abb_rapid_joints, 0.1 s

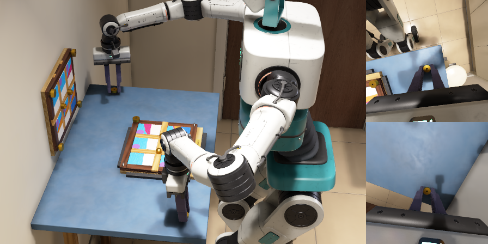R joints 76 33 -84 55 -98 82 -82, 596 -298 26, 0 0 -100, 97 25 0, 24. L joints 97 74 -123 133 -102 73 -123, 274 297 27, -11 1 -99, 7 100 0, 24. Torso joints 308. Base. Camera 174 1424 1207, 8 -79 -60, -99 -11 1
T_ROB_R: MoveAbsJ [76.2,32.7,-84.1,54.9,-98.5,82.2,-82.4], vmax, fine, tool0;
T_ROB_R: g_MoveTo 23.6;
T_ROB_L: MoveAbsJ [96.6,73.5,-122.7,133.3,-101.9,73.0,-123.4], vmax, fine, tool0;
T_ROB_L: g_MoveTo 23.7;
Set_torso [307.9];
Set_base [0.0,0.0,0.0];

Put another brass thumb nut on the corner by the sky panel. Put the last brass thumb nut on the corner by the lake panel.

T_ROB_R: MoveAbsJ [78.8,34.1,-83.6,57.6,-97.8,85.2,-81.7], vmax, fine, tool0;
T_ROB_R: g_MoveTo 12.8;
T_ROB_L: MoveAbsJ [100.1,75.3,-119.8,135.2,-97.4,77.5,-123.7], vmax, fine, tool0;
T_ROB_L: g_MoveTo 13.4;
